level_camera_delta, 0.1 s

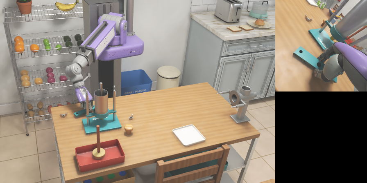R -232 1015 1338, 0 100 0, 64 0 -77, 26, tips 15 25 122, 23 67 123, 7 67 123, -8 30 71, -17 30 63. Base. Camera 1039, 3 55 83, 100 -5 0

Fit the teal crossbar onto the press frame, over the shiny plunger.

R502449498500504500485t501507498i500497499m499495498r500499497l501500499
